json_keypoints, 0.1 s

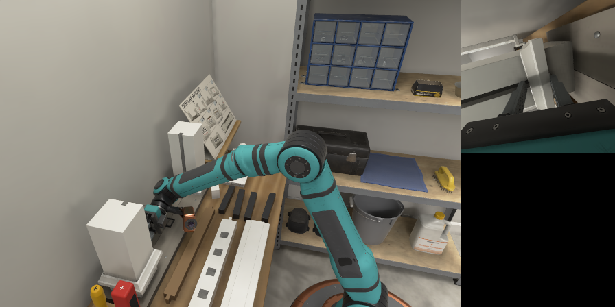R 504 609 842, -69 68 -22, 16 -15 -97, 44. Base. Camera -238 686 1637, 73 -41 -54, -50 -87 -1
{"arm": {"points": [587.6, 527.3, 868.9, 499.2, 614.3, 873.2, 509.4, 604.5, 811.0]}, "base": [0.0, 0.0, 0.000]}

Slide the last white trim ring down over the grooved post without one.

{"arm": {"points": [587.4, 527.8, 842.1, 498.9, 614.7, 837.6, 512.2, 601.8, 776.7]}}
